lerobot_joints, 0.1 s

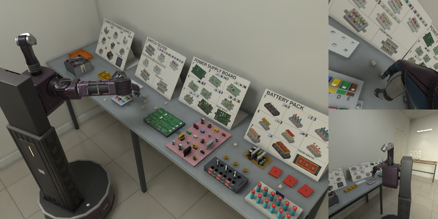R joints 102 71 -123 121 46 -73 101, 447 -324 61, -4 3 -100, 77 -63 -5, 16, tips 13 20 105, 13 60 106, 5 36 62, -8 34 56, -18 33 50. Torso joints 596. Base. Camera -810 -1262 1210, 67 39 -64, 46 -89 -6
{"j1.pos": 102.3, "j2.pos": 70.9, "j3.pos": -122.8, "j4.pos": 121.1, "j5.pos": 46.4, "j6.pos": -73.4, "j7.pos": 101.3, "grip.pos": 20, "thumb_x.pos": 12.8, "thumb_y.pos": 19.6, "thumb_z.pos": 104.6, "index_x.pos": 12.7, "index_y.pos": 59.9, "index_z.pos": 105.5, "middle_x.pos": 5.1, "middle_y.pos": 36.4, "middle_z.pos": 62.2, "ring_x.pos": -8.0, "ring_y.pos": 33.7, "ring_z.pos": 55.7, "little_x.pos": -18.1, "little_y.pos": 32.5, "little_z.pos": 50.2, "t1.pos": 595.7, "forward.pos": 0.0, "left.pos": 0.0, "turn_left.pos": 0.0}

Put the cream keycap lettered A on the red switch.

{"j1.pos": 104.4, "j2.pos": 67.8, "j3.pos": -125.8, "j4.pos": 112.2, "j5.pos": 47.3, "j6.pos": -73.9, "j7.pos": 106.7, "grip.pos": 19, "thumb_x.pos": 12.9, "thumb_y.pos": 19.7, "thumb_z.pos": 104.6, "index_x.pos": 12.7, "index_y.pos": 59.0, "index_z.pos": 105.4, "middle_x.pos": 5.0, "middle_y.pos": 36.4, "middle_z.pos": 62.3, "ring_x.pos": -8.0, "ring_y.pos": 33.7, "ring_z.pos": 55.4, "little_x.pos": -17.9, "little_y.pos": 33.0, "little_z.pos": 49.9, "t1.pos": 587.9, "forward.pos": 0.0, "left.pos": 0.1, "turn_left.pos": 0.0}
